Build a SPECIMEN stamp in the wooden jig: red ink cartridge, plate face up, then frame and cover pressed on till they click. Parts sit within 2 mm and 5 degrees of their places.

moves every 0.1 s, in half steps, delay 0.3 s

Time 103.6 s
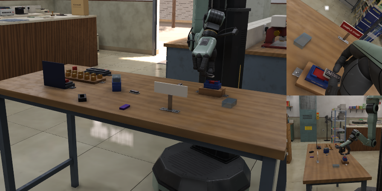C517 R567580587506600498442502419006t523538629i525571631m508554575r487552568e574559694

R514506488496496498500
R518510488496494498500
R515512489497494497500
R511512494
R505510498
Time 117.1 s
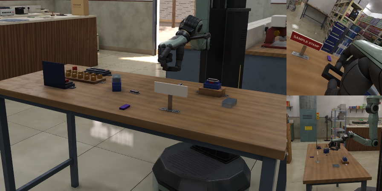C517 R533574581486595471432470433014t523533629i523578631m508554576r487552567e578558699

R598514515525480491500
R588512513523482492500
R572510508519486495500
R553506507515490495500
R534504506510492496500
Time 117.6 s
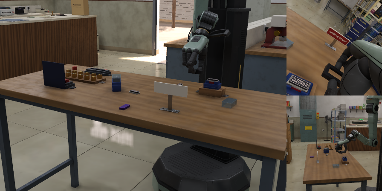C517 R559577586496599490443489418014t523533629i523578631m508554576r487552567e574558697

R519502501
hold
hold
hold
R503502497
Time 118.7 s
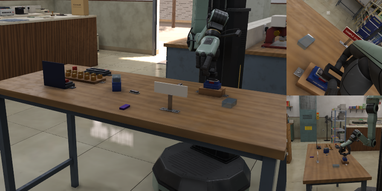C517 R570580585499600498448497415014t523533629i523578631m508554576r487552567e573559693

R503508499
R500508500
R500508500
R499504502
R497502501
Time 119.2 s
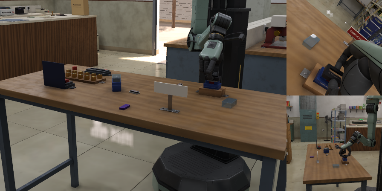C517 R572584584499600498449497414014t522533629i523578631m508554576r487552567e573559693

hold
R499502497
R501502498
R503502499
hold
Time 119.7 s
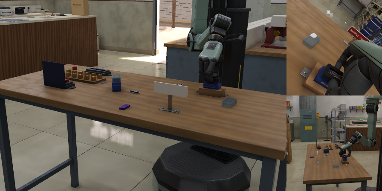C517 R572584584499600497449497414014t522533629i523578631m508554576r487552567e573559693

R502502501
R501500503
R498500504
R497500501
R496502498
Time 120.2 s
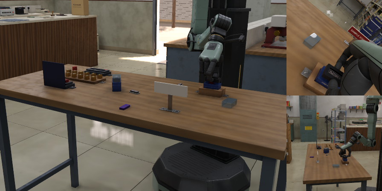C517 R573585584499600498449497414014t521533629i523578631m508554576r487552567e573559693

R498504499
R500506500
hold
R500502500
hold
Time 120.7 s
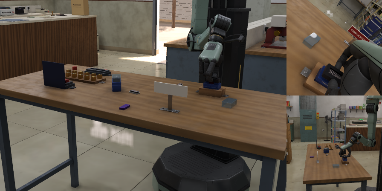C517 R572585584499600497449497414014t522533629i523578631m508554576r487552567e573559694

hold
R500506500t502512495i503486493
R500512500t502516493i504482491
R500514500t502517493
R500516500t501518493i503481491
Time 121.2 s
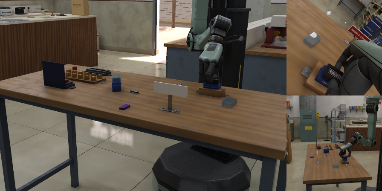C517 R572586584499600498449497414014t522533629i523578631m508554576r487552567e573559694

R500522500t501518493
R500528500
R500532500
R502534501
R500534500
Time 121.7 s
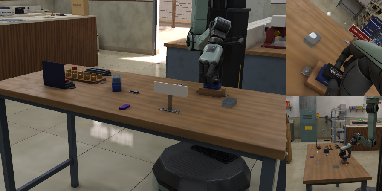C517 R572588584498600496449496414014t523533628i525578630m508554576r487552567e573559695

R500536500
hold
R500532500
R500524500
R500512500
R500502500
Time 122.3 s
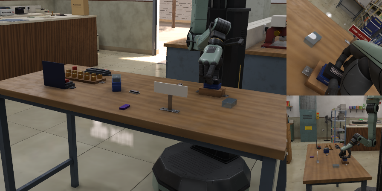C517 R572588584498600495449495414013t522534626i524579629m508554576r487552567e573559695

R500496500
R499492502
R500488500
hold
R500496500
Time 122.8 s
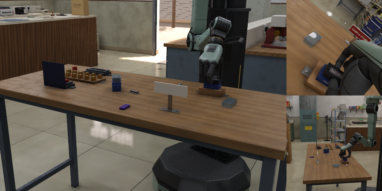C517 R572587584498600497449497414013t522534628i524578631m508554576r487552567e573559694

hold
hold
R500498500
R500494500
R497488503
R492486503
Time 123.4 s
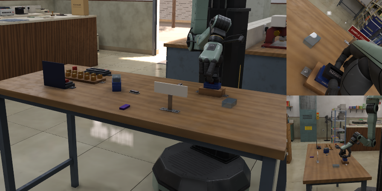C517 R572585584499600497449497414013t522534628i524578631m508554576r487552567e573559694

R489486506
R488486508
R488490508
R490494504
R495498502
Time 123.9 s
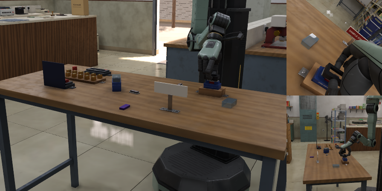C517 R571582585499600497449497414013t522534628i524578631m508554576r487552567e573559694

hold
R500500500
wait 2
R503500497
R508502497
R513506495499502502500
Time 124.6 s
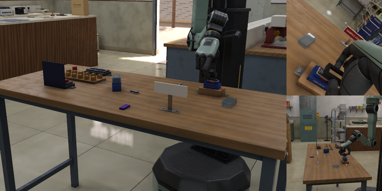C517 R569581586499600497449497414013t522534628i524578631m508554576r487552567e573559694

R515508491
R512510492500502500500
R509510495500502500500
R505508498
R502506501
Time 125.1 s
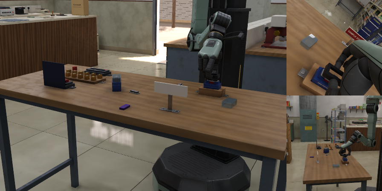C517 R572582584498600497448497415013t522534628i524578631m508554576r487552567e573559693

R500506500
R500508500
R497506501
hold
R498500499
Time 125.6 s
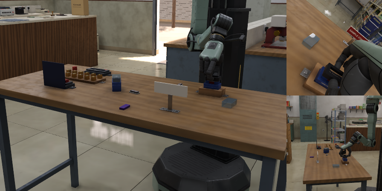C517 R573584584498600497447496415013t522534628i524578631m508554576r487552567e573559693

R501500498
hold
R503500499
R502500501
R501500503
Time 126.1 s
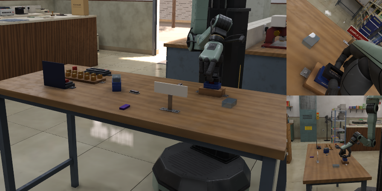C517 R572585584498600497447496415013t522534628i524578631m508554576r487552567e573559693

hold
R499500502
R497502501
hold
R498504499
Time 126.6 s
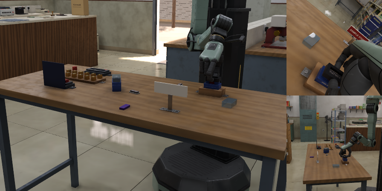C517 R573585584498600497447496415013t522534628i524578631m508554576r487552567e573559693

R501506498
hold
hold
hold
R500506500t503519492i503478488
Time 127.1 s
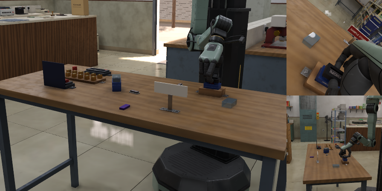C517 R572586584498600497447496415013t522534628i524578631m508554576r487552567e573559694

R500512500t503520492
R500514500
R500516500
R501522503
R501530503
R500538500
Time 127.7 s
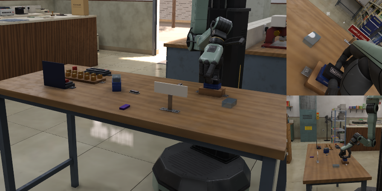C517 R572587584497600496447495415013t523534628i523578630m508554576r487552567e573559694

R500542500
R500544500
hold
Rt502519495i504478492
R500540500
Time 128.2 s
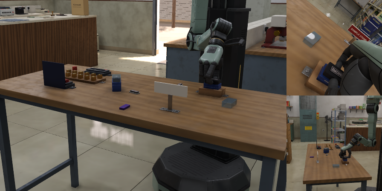C517 R573588584497600495447494415013t523534626i523579629m508554576r487552567e572559695

R500528500
R500514500
R500504500
R502496501
R502492501
R500490500t502520492i503478489
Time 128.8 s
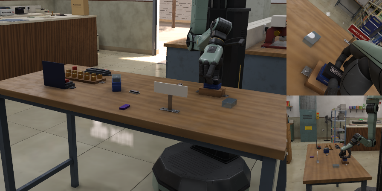C517 R572587584497600496447495415013t523534627i525578630m508554576r487552567e573559695

R501492498
hold
hold
R505498498500498500500
hold
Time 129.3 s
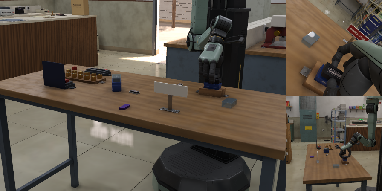C517 R572586584497600497446496416013t525533629i535577632m508554576r487552567e573559694

R505502498i493479487
R505504498t500516493i493480488
R506504496t500506498i495492496
Rt500499500i499501500
hold
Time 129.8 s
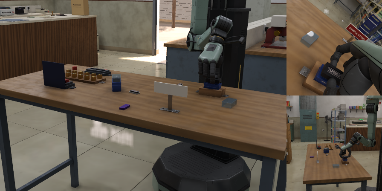C517 R572586585497600498445496416013t526533629i536576632m508554576r487552567e573559693

R503502499t501499499i502500500
Rt500499499i501500500
Rt499497500i497504500m500499504r500498504
Rt499496500i495506499m500499506r500498505
Rt499496500i494505499
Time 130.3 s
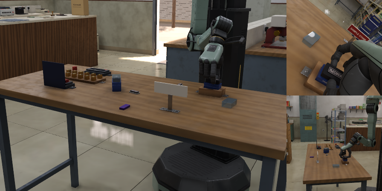C517 R572586584497600497447496415016t525531629i535579632m508554576r487552567e573559694

Rt499500500i494502499m500499506r500499505
R500498500t499502500i495499500m500499506r500499506
R500486500t499503500i495498500m500500506r500499506
R500474500t499502500i496498499m500500505r500499505
R500478500498496499500t499504500i497495499
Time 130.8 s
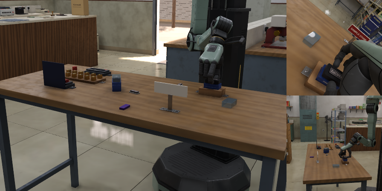C517 R573586584498600497447496415021t524528629i527584631m508552584r487549575e573559694

R500488500498494499500
Rt500503500i500496500
Rt500502500
Rt500499499i500498499
Rt500506497i501492497m500500498r500500498
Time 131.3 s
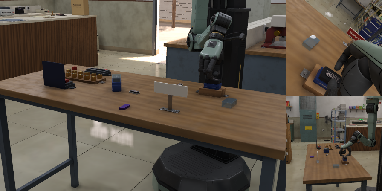C517 R573582584498600496449496414013t523533629i523578630m508552589r487548580e573559693

Rt500501500i500497500m500500501r500500501
Rt500503501i500499501m500500501r500500501
Rt500502500i500498500m500501500r499500500
Rt501510496i502490496m500500497r500500497
Rt500501500i500501500m499500500r500500499
Ri499504502m500500501r500500501
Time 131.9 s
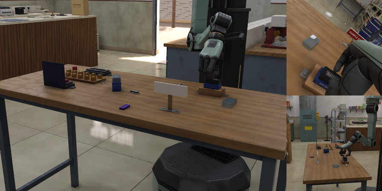C517 R573582584498600496449496414008t522536628i524575630m508552590r487548580e573559693

Rt499495503m500500502r500500502
hold
Ri500501500
hold
R499506502
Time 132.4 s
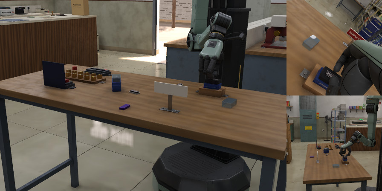C517 R573582584498600496449496414007t522538629i524575631m508552589r486548580e573559693

R499512502
R500514500
R500516500
R500520500
R500526500
R500532500
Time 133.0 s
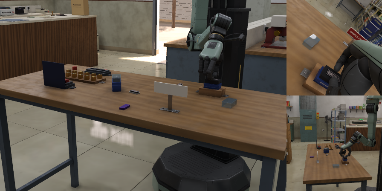C517 R573583584498600496449495414007t522537628i524575630m508552589r486548580e573559694

R497536501t501502501i500498501m500500498r500500498
R497538501t502506500i501495500m500500496r500500496
R497538501t502509499i501492498
R497538501t502510499i501491498m500500496r500500496
Rt502508500i501494499m500500496r500500497
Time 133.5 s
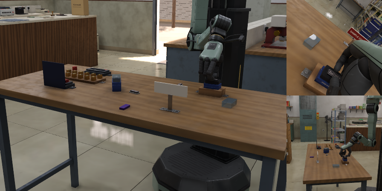C517 R573584584498600495449494414005t521539625i524574628m508552588r486548579e573559695

Rt501505501i500496500m500500496r500500497
Rt501504502i500497501m500500496r500501497
Rm500500496r500501497
Rm500500496r500501497
R498534499
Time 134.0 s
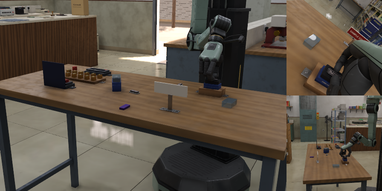C517 R573585584498600494449494414002t522541624i525572626m508552582r486549573e573559695

R498526499m500501497r500501497
R498514499
R498504499
R498496499t501503502i500498501m500501499r500501499
R498494499
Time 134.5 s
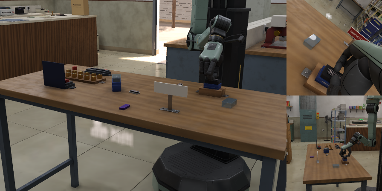C517 R573585584498600495449495414002t522541624i525572627m508553577r486550569e573559695

R498494499t500501500i500499500
R500496500t500499499i500501500m500499501r500499501
Rt499496500i499503501m500499504r500498503
R500500500t500492501i499507501m500499507r500499506
Rt500489502i499510501m500500507r500499506
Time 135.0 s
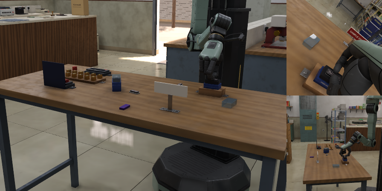C517 R572583584498600496449496414000t523543627i524570629m508554575r486551567e573559693

Rt500489503i498510501m500500507r500499507
Rt500493501i499507501m500500507r500499506
Rr500499505
R500502500m500500504
R500508500
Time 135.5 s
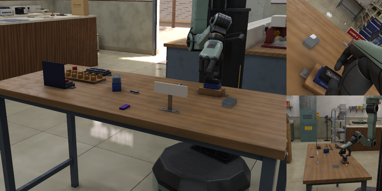C517 R572583584498600496449496414017t522531629i523582630m508553585r486549576e573559693

R500514500
R500518500
R500516500
R500508500
hold
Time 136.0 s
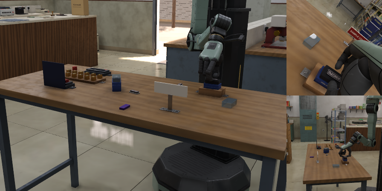C517 R572585584498600497449496414020t522529629i523584630m508553590r486548579e573559694

hold
Rt500503500i500496500
Rt500505500i501495500
Ri501495500
Rt500501500i500498500
Rt500501499i500496498m500500499r500500499
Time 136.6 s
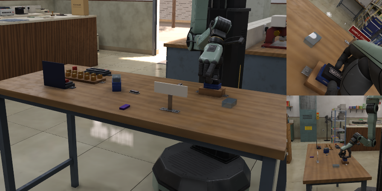C517 R572587584498600496449496414018t522530629i523582631m508553590r486548579e573559695

Rt501506497i501492496m500499496r500500497
Rt501510496i502490495r500500496
Rm500500496
Rt501511497i502489497m500500496r500500497
R500496500m500500496r500500497
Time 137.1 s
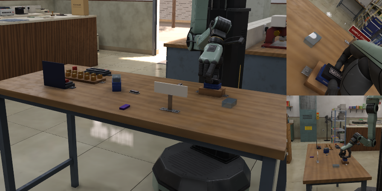C517 R572587584498600496449496414014t522532628i523579630m508552587r486548577e573559695

R500494500m500500496r500500497
R500492500m500500496r500501497
R500492500m500500496r500501497
hold
Rm500501497r500501497
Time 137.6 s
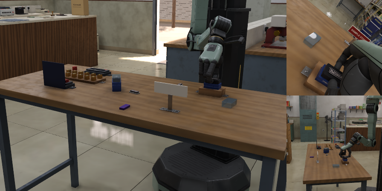C517 R572586584498600496449496414014t522533629i524578631m508552581r486548572e573559695

hold
hold
R500504500m500501499r500502499
R500508500
R500508500
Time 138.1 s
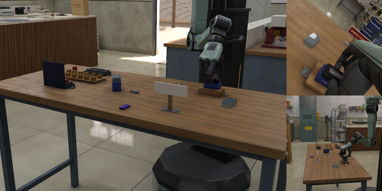C517 R572585584498600496449496414014t522533629i524578631m508553576r486550568e573559694

R500506500t501508497i501492497
Rt500503499i500497499
Rt500499500i500501500r500499500
hold
Rt500498500
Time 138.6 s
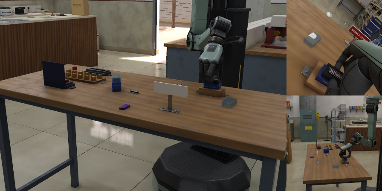C517 R572587584498600496449496414016t522532629i523580631m508554576r486551568e573559695

Ri500501500
Rt500496500i500503500
Rt500496500i499504500
Rt500497500m500500501r500500501
Rt500501500m500499506r500498506
R500498500m500500507r500499506
R500494500i500500499m500500507r500499507
R500488500m500500507r500499506
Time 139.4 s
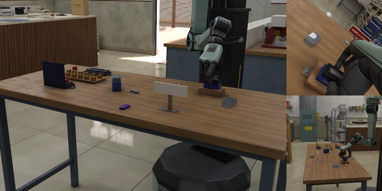C517 R572587584498600496449496414023t522527629i523584631m508554576r486551568e573559695

R500480500500498500500m500499506r500499505
R502468496498496499500t500498500i500502500m500499505
R501454492496492500500t500494500i500505500r500500502
R503444488495486502500i499505500
R504440480493478501500
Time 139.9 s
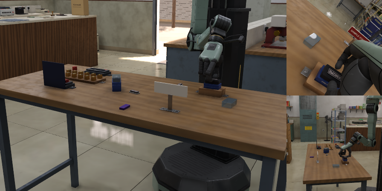C517 R572583584498600496450496413020t522529629i523584630m508553588r487548578e573559694

R503442473491472501500
R502454468488468502500
R503466467486466503500
R505480467488466504500
R505490467488466504500
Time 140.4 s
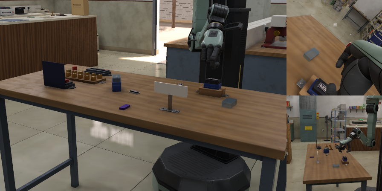C517 R573568578498599489468489406028t522523629i522589630m508552589r487548580e574559688

R504496465490466504500
R504500465491466505500
R504500465494466504500
R503500462496466505500
R503500462498466506500
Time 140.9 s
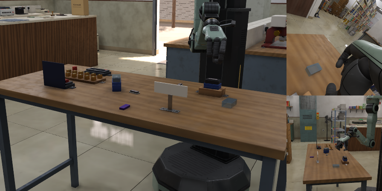C517 R575564568500598478501478402028t522523629i522589630m508552589r487548580e574559683

R503500462500464506500
R505500463503464508500
R505500461506466507500
R503502460507466505500
R503504462509466504500
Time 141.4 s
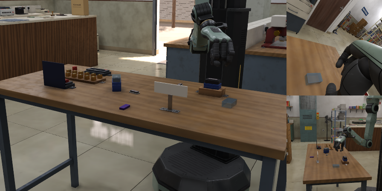C517 R576564558502597477535477409028t522523629i522589630m508552589r487548580e572558668

R505514463512466503500
R505528463512468503500
R504546465512468503500
R503560467512470503500
R503564473510476502500
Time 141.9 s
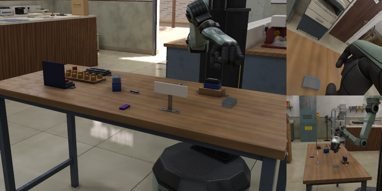C517 R577567548503599486564487424028t522523629i522589630m508552589r487548580e567553648

R503558477506480500500
R502544486504486502500
R501528492502492501500
R499512497
R498502499
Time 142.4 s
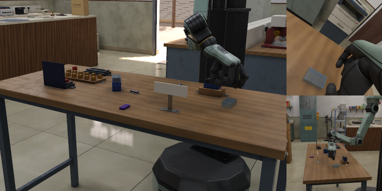C517 R578583540504600497581495441028t522523629i522589630m508552589r487548580e565548637

R500500500
hold
R502500501
R504506506
R506512511
R512520518500502500500
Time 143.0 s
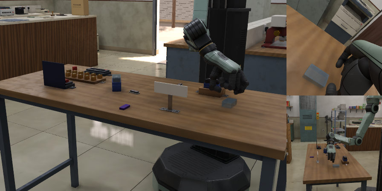C517 R578585540504600497582495443028t522523629i522589630m508552589r487548580e565547637

R516528524
R514536523500502500500
R511536515
R507532509
R503526503
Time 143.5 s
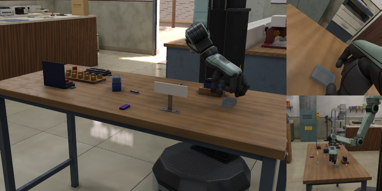C517 R581591544504600497581495442028t522523629i522589630m508552589r487548580e567550643

R500518500
R499510497
R500504500
hold
R500500500
